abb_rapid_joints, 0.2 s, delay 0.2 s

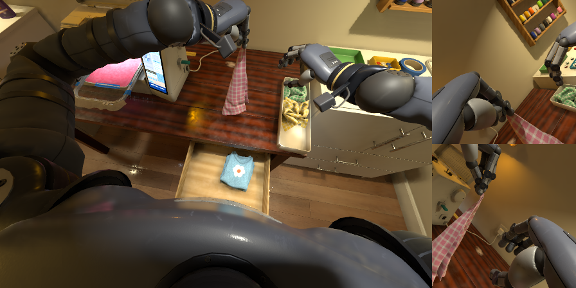R joints 109 66 -115 133 19 -30 80, 509 -121 497, 45 34 -82, 68 47 57, 36, tips 15 21 124, 21 72 126, 4 72 125, -12 73 121, -28 75 109. L joints 80 42 -69 126 39 -61 56, 532 19 552, 43 -30 -85, -71 48 -52, 0, tips 12 -56 121, 22 -48 125, 2 -48 126, -12 -47 122, -28 -49 110. Torso joints 659. Base. Camera 109 11 803, 41 8 -91, 19 -98 0
T_ROB_R: MoveAbsJ [109.1,65.7,-115.1,133.3,19.2,-29.9,80.4], vmax, fine, tool0;
T_ROB_R: g_MoveTo 36.5;
T_ROB_R: Set_thumb [15.3,20.8,124.5];
T_ROB_R: Set_index [21.1,72.4,125.5];
T_ROB_R: Set_middle [4.1,72.3,125.3];
T_ROB_R: Set_ring [-12.2,73.2,121.2];
T_ROB_R: Set_little [-27.8,74.6,108.9];
T_ROB_L: MoveAbsJ [80.1,42.0,-68.7,125.7,39.5,-60.5,55.9], vmax, fine, tool0;
T_ROB_L: g_MoveTo 0.0;
T_ROB_L: Set_thumb [12.3,-56.2,120.8];
T_ROB_L: Set_index [21.6,-47.8,124.8];
T_ROB_L: Set_middle [2.0,-47.6,126.0];
T_ROB_L: Set_ring [-12.1,-47.0,121.7];
T_ROB_L: Set_little [-28.0,-48.6,109.5];
Set_torso [659.1];
Set_base [0.0,0.0,0.0];

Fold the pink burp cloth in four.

T_ROB_R: MoveAbsJ [95.7,74.4,-107.6,138.0,2.9,-30.8,95.9], vmax, fine, tool0;
T_ROB_R: g_MoveTo 36.6;
T_ROB_R: Set_thumb [15.2,20.5,124.5];
T_ROB_R: Set_index [20.4,72.7,125.1];
T_ROB_R: Set_little [-27.7,75.0,109.7];
T_ROB_L: MoveAbsJ [80.8,41.9,-68.4,125.4,40.5,-60.9,55.5], vmax, fine, tool0;
T_ROB_L: Set_thumb [19.5,-82.1,105.1];
T_ROB_L: Set_index [18.6,-27.3,113.4];
T_ROB_L: Set_middle [4.9,-36.0,118.5];
T_ROB_L: Set_ring [-12.2,-47.2,121.8];
T_ROB_L: Set_little [-27.9,-48.6,109.5];
Set_base [0.2,0.0,0.0];
